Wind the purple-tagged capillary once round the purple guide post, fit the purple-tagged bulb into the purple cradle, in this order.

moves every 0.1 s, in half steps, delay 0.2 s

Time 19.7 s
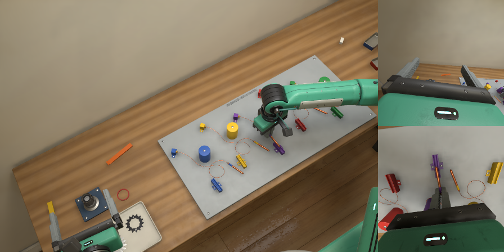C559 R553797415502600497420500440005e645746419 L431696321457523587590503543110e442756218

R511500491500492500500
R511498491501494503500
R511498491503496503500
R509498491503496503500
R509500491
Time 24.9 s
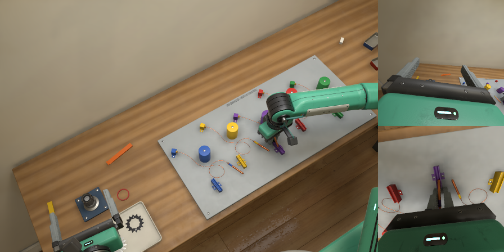C559 R555800410500600500418500443014e648748418 L431696321457523587590503543110e442756218

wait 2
R501494503508502507500
R501488504519502513500
R498484506528502518500
R497482508535502522500
R497480508538504525500
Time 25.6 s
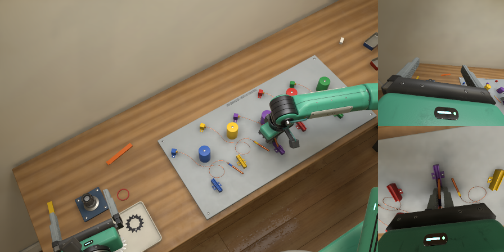C559 R555799411493599512417501444014e651748418 L431696321457523587590503543110e442756218

R499480508540504526500
R497478508542504527500
R497478508542504527500
R497480508540504526500
R498480506536502525500
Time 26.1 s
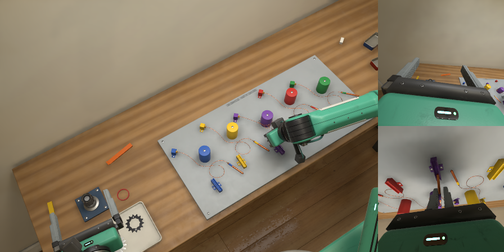C559 R554793414472584547415501448014e658749416 L431696321457523587590503543110e442756218

R499484504531502521500
R501488504524502516500
R501492503514502509500
hold
hold
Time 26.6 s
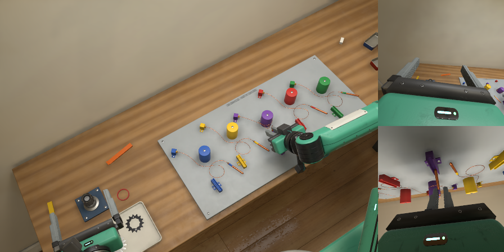C559 R553790415462565566414500450014e660752415 L431696321457523587590503543110e442756218

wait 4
R504492499502502501500
R507488498502504501500
R508486496
R506488496500502500500
R505492497500502500500
